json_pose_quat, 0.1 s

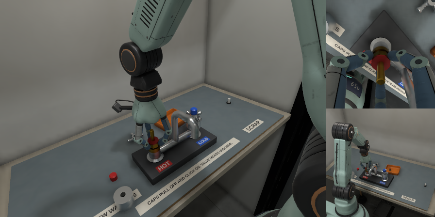R 352 72 111, 0 0 -100, 26 -96 0, 30, tips 0 -23 147, 20 12 147, -20 11 147. Base. Camera -1 254 456, 72 -47 -51, -58 -81 -8
{"arm": {"position": [0.352, 0.072, 0.111], "rotation": [0.001, -0.991, -0.133, 0.000], "gripper": 0.030, "thumb": [0.000, -0.023, 0.147], "index": [0.020, 0.012, 0.147], "middle": [-0.020, 0.011, 0.147]}, "base": [0.000, 0.000, 0.000]}

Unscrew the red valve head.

{"arm": {"rotation": [0.001, -0.954, -0.299, 0.000], "gripper": 0.012, "thumb": [0.000, 0.008, 0.127], "index": [-0.015, -0.009, 0.118], "middle": [0.016, -0.009, 0.117]}}
